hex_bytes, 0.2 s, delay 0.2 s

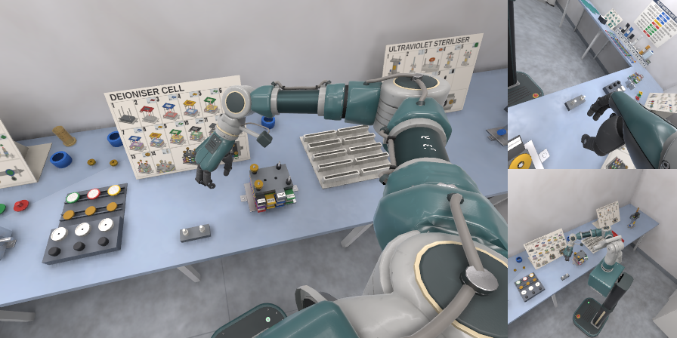R -99 537 344, 0 100 1, -76 1 -65, 35, tips 15 21 124, 23 72 126, 6 71 125, -10 40 66, -22 39 60. Base. Head -27 55. Camera 713, 0 82 57, 100 0 0

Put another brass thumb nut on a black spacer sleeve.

800800800800800800A24800800800800800800800800800800800800800800800930ABC7FB800800
